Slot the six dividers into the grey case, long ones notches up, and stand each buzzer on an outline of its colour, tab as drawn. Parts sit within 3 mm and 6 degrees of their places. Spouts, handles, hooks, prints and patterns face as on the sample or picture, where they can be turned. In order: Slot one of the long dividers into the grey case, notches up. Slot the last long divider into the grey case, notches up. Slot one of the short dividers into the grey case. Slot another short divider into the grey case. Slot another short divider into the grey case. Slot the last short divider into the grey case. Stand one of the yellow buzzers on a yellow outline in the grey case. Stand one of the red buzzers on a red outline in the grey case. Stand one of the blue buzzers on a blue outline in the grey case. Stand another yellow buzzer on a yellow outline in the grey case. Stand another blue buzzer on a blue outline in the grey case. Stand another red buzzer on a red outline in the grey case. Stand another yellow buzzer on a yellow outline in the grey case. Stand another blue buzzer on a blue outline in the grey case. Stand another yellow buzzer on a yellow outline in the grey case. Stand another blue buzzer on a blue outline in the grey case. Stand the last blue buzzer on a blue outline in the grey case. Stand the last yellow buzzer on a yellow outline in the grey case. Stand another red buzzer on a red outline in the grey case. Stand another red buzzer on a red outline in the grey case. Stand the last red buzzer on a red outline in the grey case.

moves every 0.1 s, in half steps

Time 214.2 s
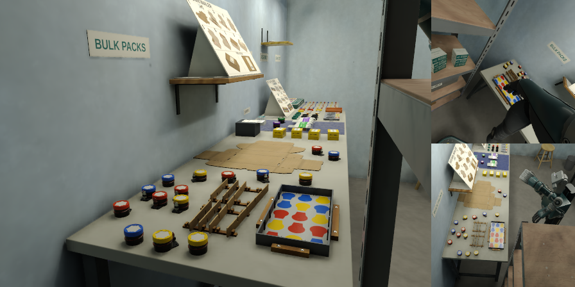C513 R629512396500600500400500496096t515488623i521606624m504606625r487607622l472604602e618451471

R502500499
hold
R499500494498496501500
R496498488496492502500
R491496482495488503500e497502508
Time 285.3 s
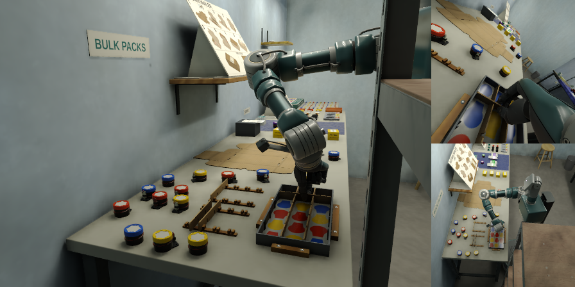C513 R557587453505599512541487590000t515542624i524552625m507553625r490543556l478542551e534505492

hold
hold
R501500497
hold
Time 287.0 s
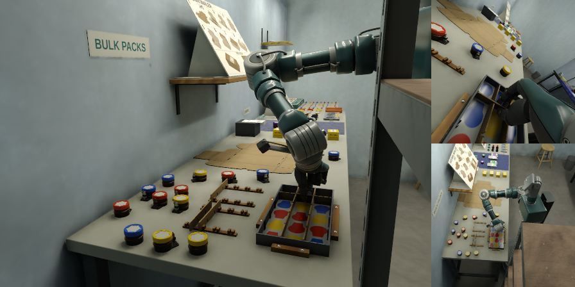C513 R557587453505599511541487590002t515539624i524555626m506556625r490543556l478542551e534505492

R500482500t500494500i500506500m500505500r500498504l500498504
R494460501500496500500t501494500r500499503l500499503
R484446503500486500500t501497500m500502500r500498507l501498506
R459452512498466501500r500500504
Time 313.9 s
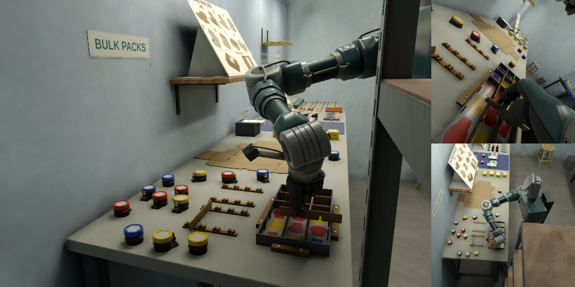C513 R544581421504599510528489595000t514538624i524553625m506552625r490543557l479541552e532514467

Rt500504499
Rr500499502l500500501
Rt500502500m500499500r500500501
R500502500500498500500t500499500i500500499m500499500r500501499l500500499
Ri500501500m500501500l500500499
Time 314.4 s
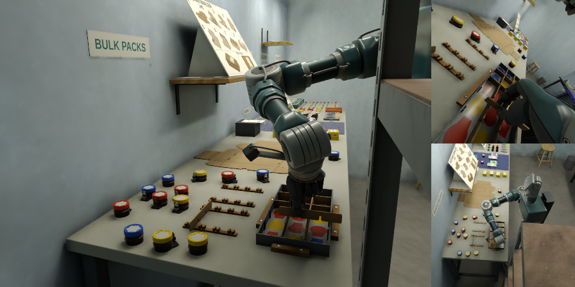C513 R544581421504599510528489595000t515538624i524554625m506552625r490542559l478541553e532514467

R502502499500500500500t500498500i500502500m500502500
Rt500498500i500503500m500503500
Rt500497500m500503500
Rt500499500i500502500m500504500r500499502l500500502
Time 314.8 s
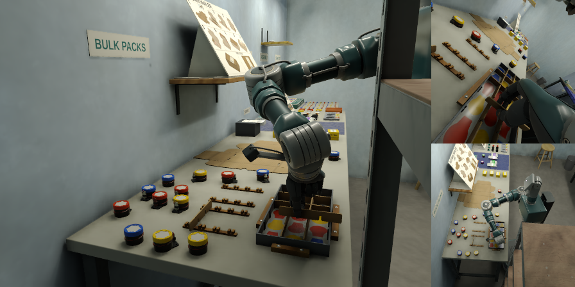C513 R544581421504599510528489595005t514535624i524556625m506555625r490543557l478541552e532515467

Ri500502501r500498503l501498503
Rm500503500r500499503l501498505
hold
Rr500500502l500500503
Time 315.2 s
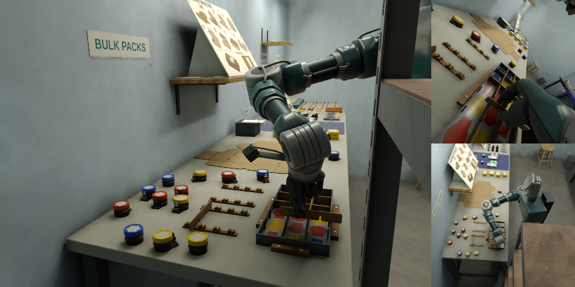C513 R544581421504599510528489595009t515535624i524558626m506559625r490541561l479539557e532515467

R504500498l500500503
R507498497r500500502l500500502
R511498495501504502500r500500502
R515498493499506503500
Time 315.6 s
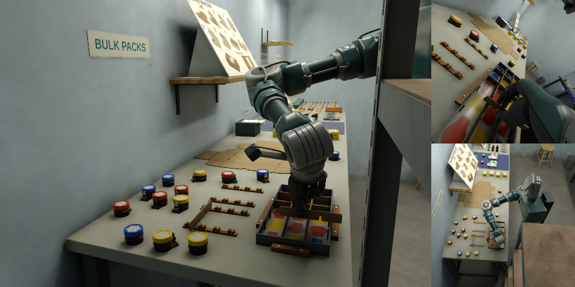C513 R545581420504599510530489595009t515535624i524558626m506559625r490541563l478539559e532515467

R519500494499506503500r500500502e503514503
R521500493499508503500e505520502
R519500494499508503500i500501500e504518500
R516498493498506501500r500499501l500500501e503510501
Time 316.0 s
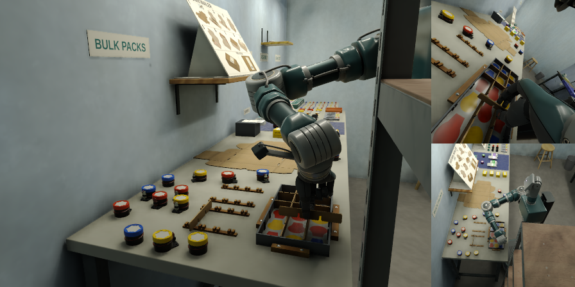C513 R548581419503600509534491594009t515535624i524558626m506559625r490541565l478539559e533518467

R511498495500504500500e502506499
hold
Rr500500501
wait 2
R504500498
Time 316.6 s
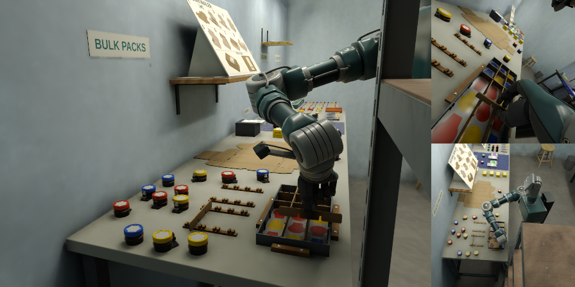C513 R550581419503600509536491593009t515535624i524559626m506559625r490540566l478539560e533519467

hold
R504498498498500501500
R504498498
hold
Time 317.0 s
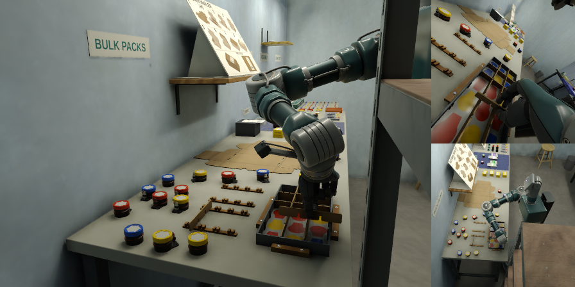C513 R550581418503600508536492593009t515535624i524559626m506559625r490540566l478539560e533519467

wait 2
Rt500503500i500497500m500498500
Rt500505500i500494500m500495500
hold
Rt500505500i500494500m500495500
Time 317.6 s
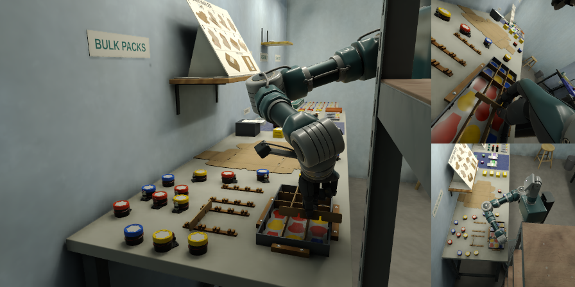C513 R550581418503600508536492593001t515539625i524554626m506555625r490540566l478539560e533519467

Rt501500500m500495500
Rt502516494i498492497m499494497r500500498l501500499
Rt504531484i496485492m499488492r500500497l501500497
Rt506542474i494481489m498483488
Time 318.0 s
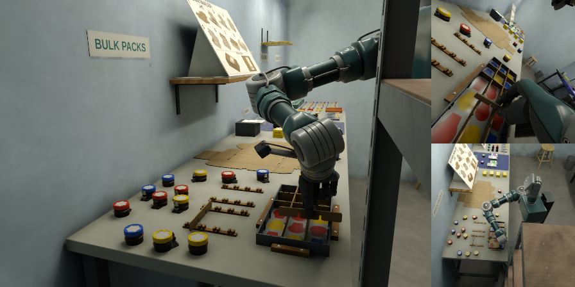C513 R550581418503600508536492593000t515541624i525552625m507554625r490540564l479539558e533519467

Rt506539476r500500497l501500497
R502498499t506538477i493481490m497480488r500500497l501500497
R502492499
R500484504r499500497l500500498
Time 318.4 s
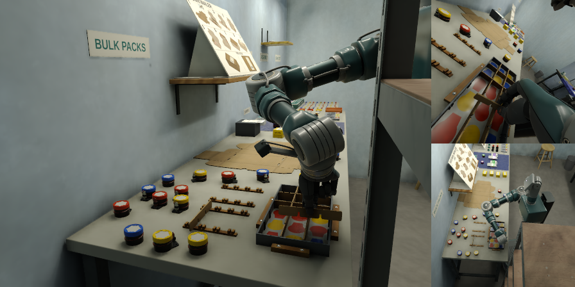C513 R550580418503600508536492593000t514542623i524552625m507554625r491540561l480539555e533518467

R491478519t507538477i494480490r499500497l500500498e493474519
R484476533e489454529
R483490534r500501497l500501498e490452526
R486506528502500499500e493462514
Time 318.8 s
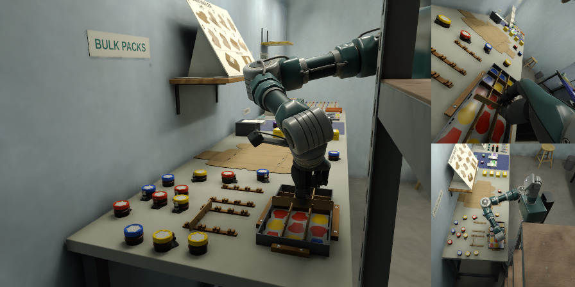C513 R547577425503600508536492593000t514542623i524552625m507554625r490541558l479540553e531511472

R493512514e495474504
R499510503r500501499l500501499e497484499
R501506497e498490496
hold
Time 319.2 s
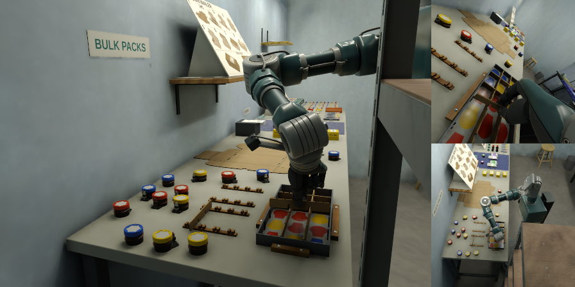C513 R546579426503600509536491593000t514542623i524552625m507554625r490542557l478541551e531507472

R502500499m498479487r500501499l500501499
hold
R502500499
R501502497500504500500
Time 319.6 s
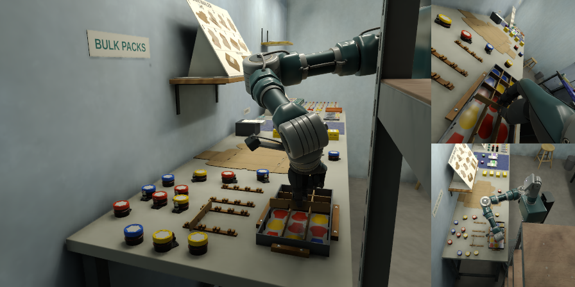C513 R546579426503600509536491593000t514542623i524552625m505554625r490542556l478542551e531507472

R501506497502508499500e499496494
R501506497505512498500e500504491
R500504496508512499500
R503504497504510498500
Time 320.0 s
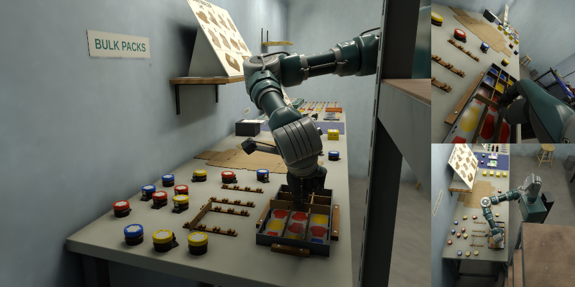C513 R546580426505599512543487589000t514542623i524552625m505554625r490542556l478542551e531508470

R501504497
R502502499
hold
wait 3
R500500500502500499500
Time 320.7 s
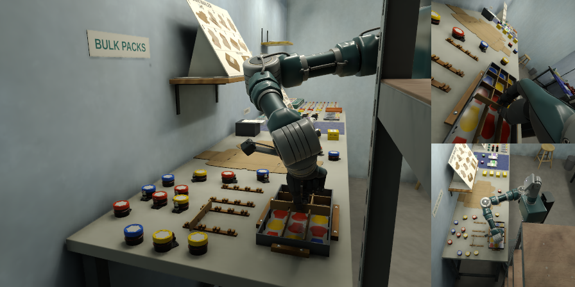C513 R546580426506599512544487589000t514542623i524552625m505554625r490542556l478542551e531508470

R499504498501500497500
R499508498
R502510499
R502512499t508537478i494479489m499479487r499501500
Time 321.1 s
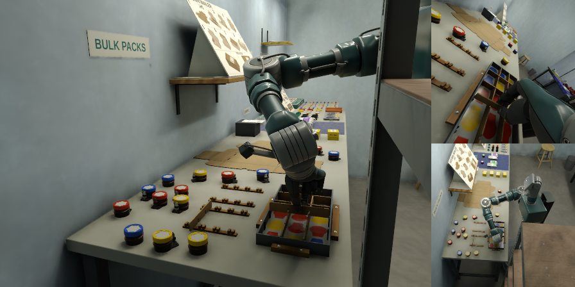C513 R546582426507599512544486589000t514542623i524552625m505554625r490542556l478542551e531509470

R502512499
R502512499
R502516499e503518503
R502518499e505526502
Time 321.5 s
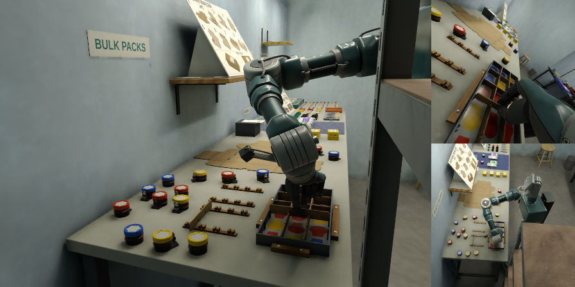C513 R546584426507599512544486589000t514542623i523552625m506554625r490543556l478542551e531511470

R503518501e506528504
R502516499
R502514499
hold
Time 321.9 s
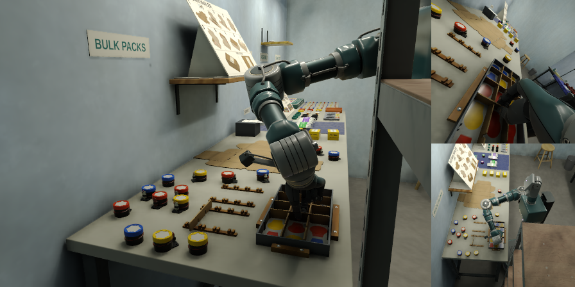C513 R546586426507599512544486589000t514542623i523552625m506554625r490543556l478542551e532514470

hold
hold
R502500499
hold
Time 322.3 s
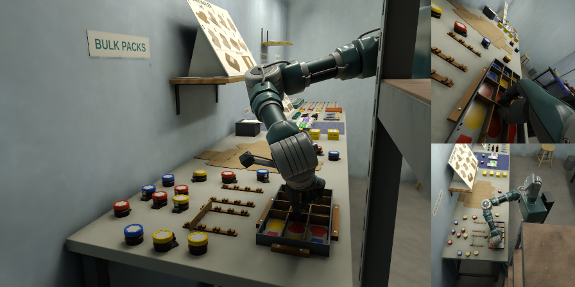C513 R546586426507599512544486589000t514542623i523552625m506554625r490543556l478542551e532514470

hold
hold
R502502499500498500500t507532483i496482491m499482489
R502504499t503514495i498492497m499492496
Rt500499500i500501500m501500500
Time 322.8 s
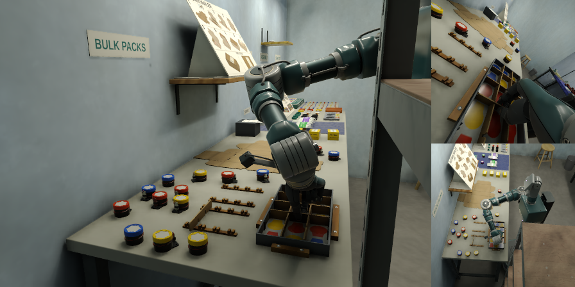C513 R546587426507599512543486589000t514542624i523553625m505554625r490543556l478542551e532514470

R502504499500502500500t500499500m501501500
Rt500499500i500502500m501502500
R502500499501500502500t500498500i500502500m500502500
R502492499t501496500i500505500m500504500
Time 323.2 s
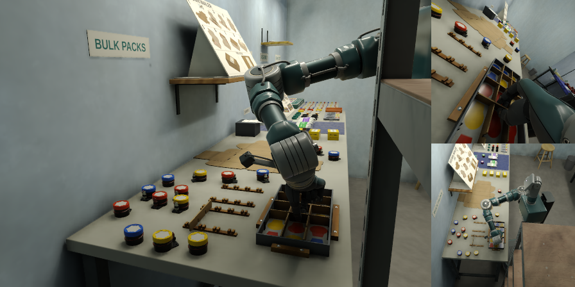C513 R546587426506599512544486589002t514539624i523555626m506557625r490543556l478542551e532514470

R500482500t501494500i500505500m500504500r500499502l500499501
R494462501500494500500r500498506l501498505e493464499
R483446501500484500500m500501500r500499504l500498504e490448498
R460454503500464500500r500499507l501499506e493460494
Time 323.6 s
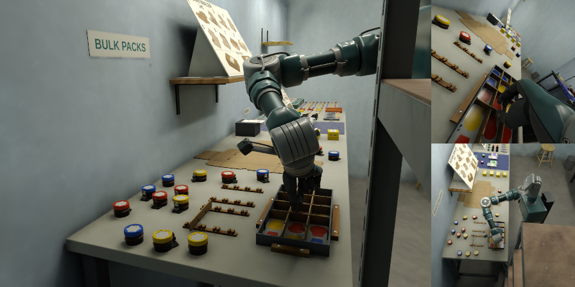C513 R543578426505599512536487592012t514534624i523560626m506560625r490541561l478540555e531508470

R434472505498442501500t501500501e496470495
R416488509498426501500i501500500r500499504l501500504
R406496512498420501500
R404500511498416501500r500499501e497436508
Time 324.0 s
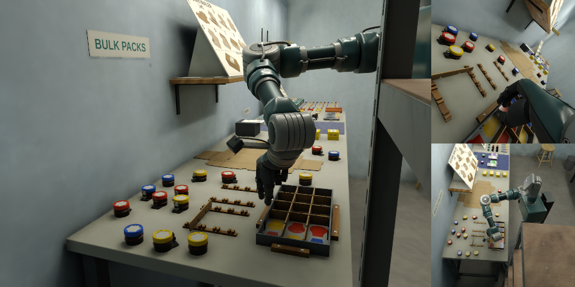C513 R524576428499599512485488598012t515534625i524560626m506560625r490540565l479539559e530500470

R402498511498414501500
R402498511498414501500r500500501
R403500513496414502500e507470558
R403500513496414500500e513504591
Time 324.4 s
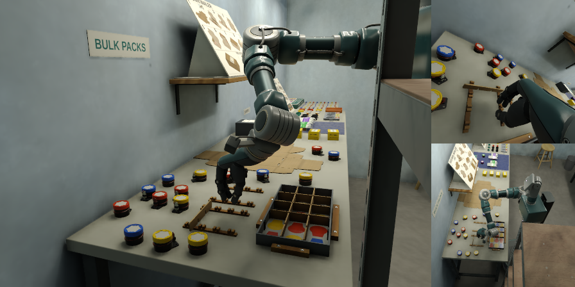C513 R504576430493600507431490571011t515534625i524560626m506560625r490540566l479540559e530489477

R408500515497420499500e517522596
R425508514498434501500e517514576
R444514508499452503500e512506545
R470518501498472501500
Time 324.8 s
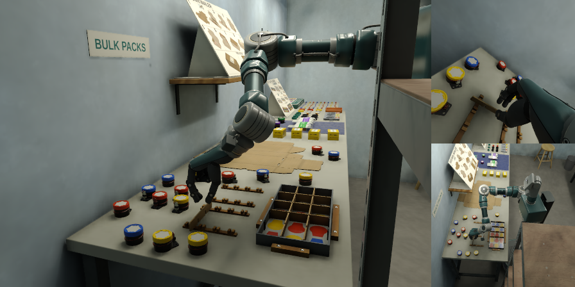C513 R489578433492600503407491536011t515534625i524560626m506560625r490540566l479540559e533491492

R490516498
hold
hold
hold
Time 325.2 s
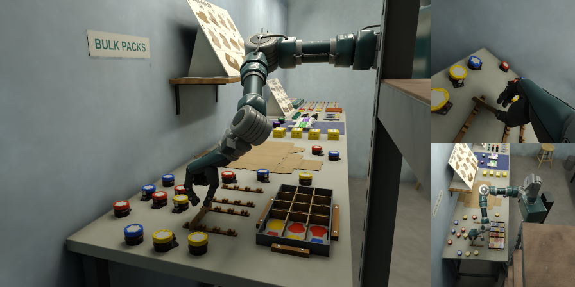C513 R488579432492600502406492534011t515534625i524560626m506560625r490540566l479540559e534493493

R500508500
R500516500501498502500
R500520500
R502520499
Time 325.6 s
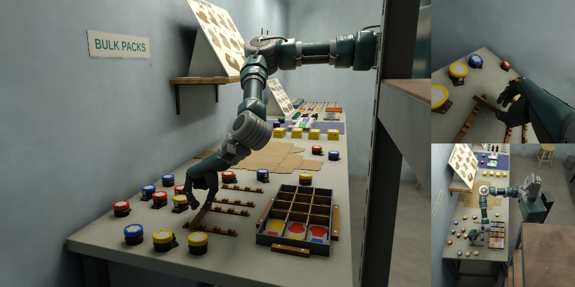C513 R488583433491600502406491533011t515534625i524560626m506560625r490540566l479540559e533494493

R502518499
R501516497
R501512497
R502508499t500504500i500496500m500497500
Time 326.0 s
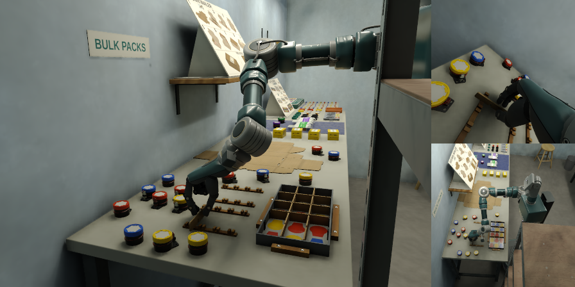C513 R488586433491600502406491534011t515534625i524560626m506560625r490540566l479540559e533497492

Rt500506500i500494500m500495500
R502500499500502500500t500506500i500494500m500495500
Rt500506500i499493500m500495500
Rt500505500m500495500
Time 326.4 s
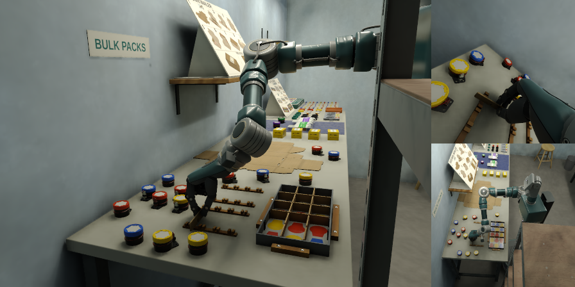C513 R488586433491600502407491534000t515539625i524554627m507555626r490540566l479540559e533497492

Rt501510497i499495498m500496498
Rt503526488i497488494m499490494r500500497l500500498
Rt505540477i495482490m498484489
Rt506542473i495480488m498482488l501500497
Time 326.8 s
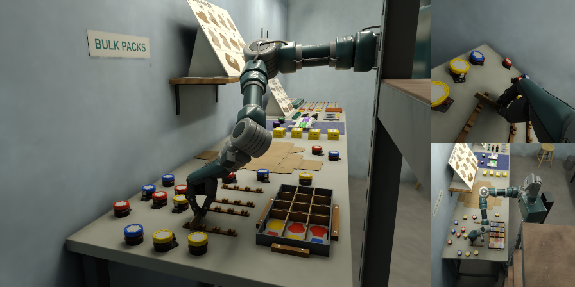C513 R488586433491600502407491534000t515542624i525553626m507554625r490540564l478540558e533497492

R501498497t506541475i494478488m498480488r500500497
R501490497l501501498
R501478497i495477488r500500497l500500498
R504456498500502500500r500500497l500500498
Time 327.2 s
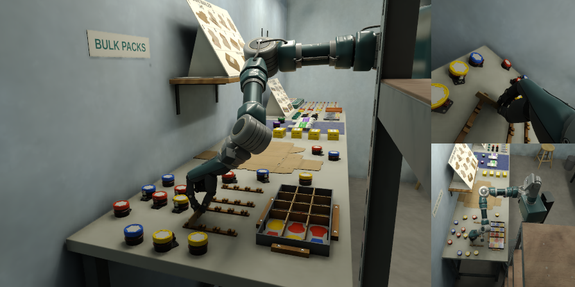C513 R488583433491600502407491534000t515542624i523553626m506554625r490540561l479540555e533496493

R509440496500506500500
R526448488500522500500r500501497l500501498
R547468479500540500500
R572486465500560500500
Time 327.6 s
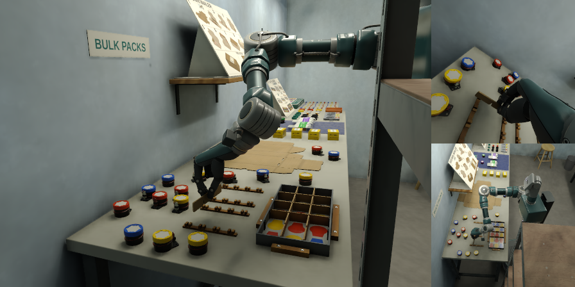C513 R495574430492600503415491553000t515542624i524553626m506554625r490541558l478541553e533491490

R589496460500576500500r500501498l500501498
R599502457502586499500e486542412
R601502457502588499500e492538409
R601500457502588499500r500502499e499550424
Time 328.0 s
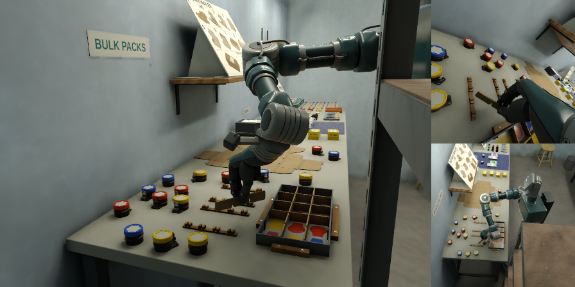C513 R515574422495600508460491591000t515542624i524553626m506554625r490541556l478542551e530499473

R602502458500588500500e503546433
R600502459499586498500e504528441
R596504461499582498500e505524454
R580514468500568500500
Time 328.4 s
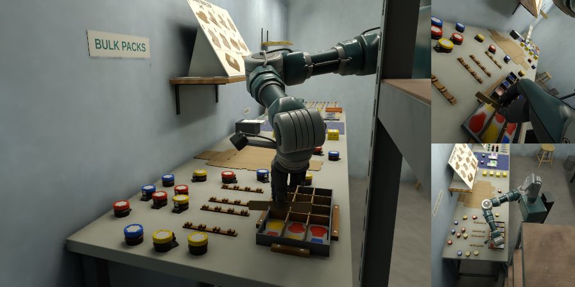C513 R535574414500600509518491598000t515542624i524553626m506554625r490543556l478542551e531506462

R560524477502552499500
R534524487501530497500e508540499
R515518493499512498500
R504510500
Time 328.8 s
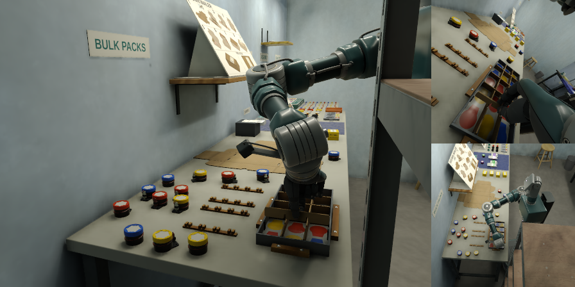C513 R541579412502600509536491593000t515542624i524553626m506554625r490543556l478542551e532513460

hold
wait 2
R501502497
R501506497
R501506497500502500500
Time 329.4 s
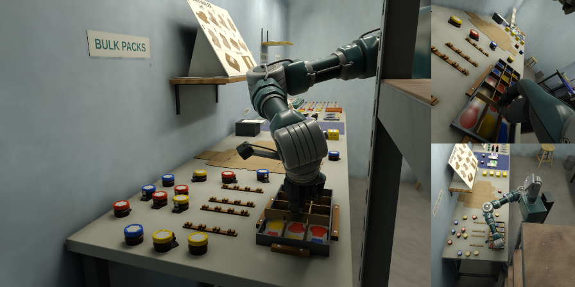C513 R541579412502600509536491593000t515542624i524553626m506554625r490543556l478542551e532514460

R501506497
hold
R502502499502500499500
hold
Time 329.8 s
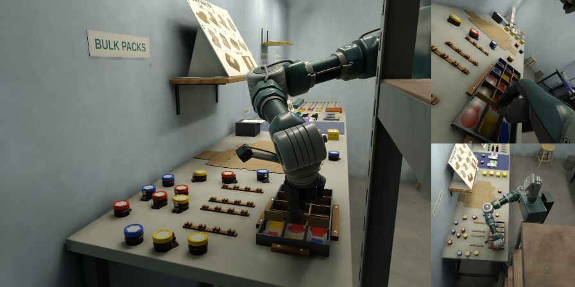C513 R540580412503600509536490593000t515542624i524553626m506554625r490543556l478542551e532514459

hold
R502500499
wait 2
R500500500498500501500
R500502500e501508508
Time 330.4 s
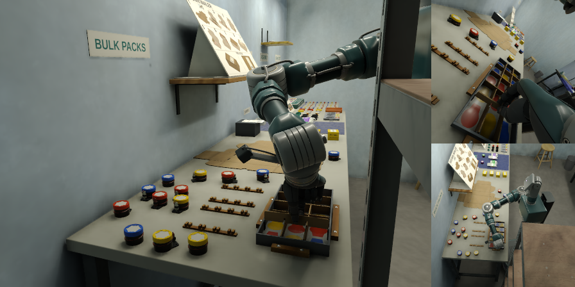C513 R540581412503600509536491593000t515542624i524553626m506554625r490543556l478542551e532515459

R500506500e503514503
R502510499
R502512499
R502512499
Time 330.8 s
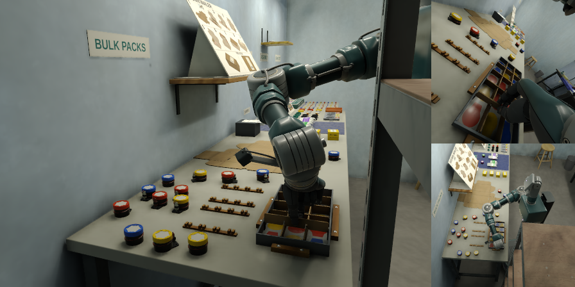C513 R540582412503600509536491593000t515542624i524553626m506554625r490543556l478542551e533517460

R503512501
R503514501e504516500
R503516501e504518500
R502516499e504516500
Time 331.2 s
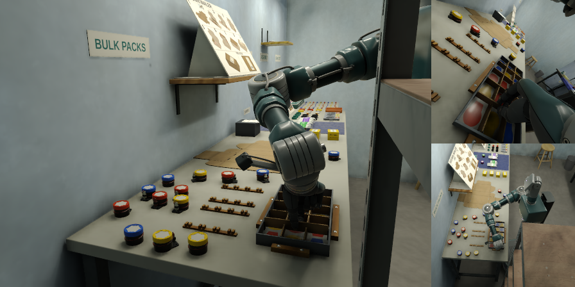C513 R540584412503600509536491593000t515542624i524553626m506554625r490543556l478542551e534519460

R502516499
R502514499
R503512501
hold
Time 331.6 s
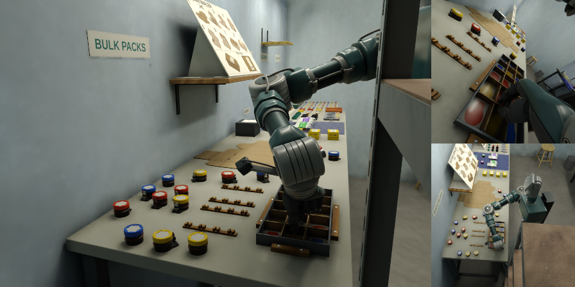C513 R540587412503600509536491593000t515542624i524553626m506554625r490543556l478542551e534520459

hold
R502500499
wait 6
Ri494476488
R503502501
hold
R500504500
hold
hold
R502500499
hold
hold
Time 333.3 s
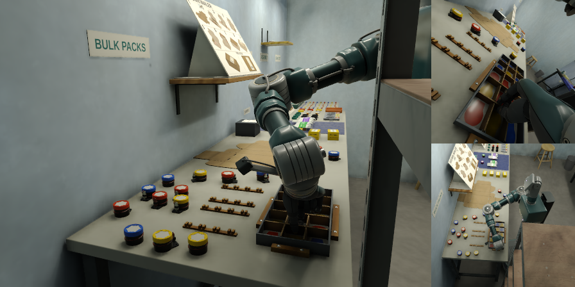C513 R540587412503600509537491593000t515542624i524553626m506554625r490543556l478542551e534520459

hold
R502502499t505535481i495479490m499483491
R503504501500498500500t502516494i498491496m500493496
Rt500499500i500501500m499500500
R500504500500500500500t500499500m499501500
R500504500t500499500i500502500m500502500
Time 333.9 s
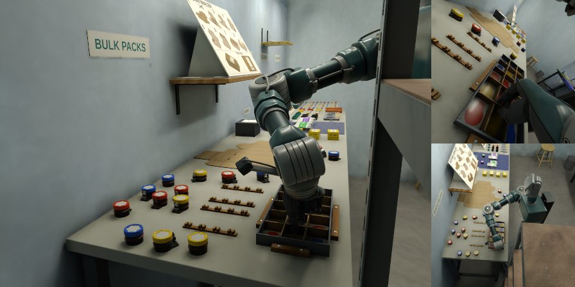C513 R540587412503600509536491593000t514540625i524555626m505555625r490543556l478542551e534520460

R502502499t500499500i500502500m500502500
R502492499t500496500i500505500m500504500
R502480499t500492499i500506499m500507500r500499502l500499501
R503462501500502500500i500504499m501505500r500498506l501498505e491470504
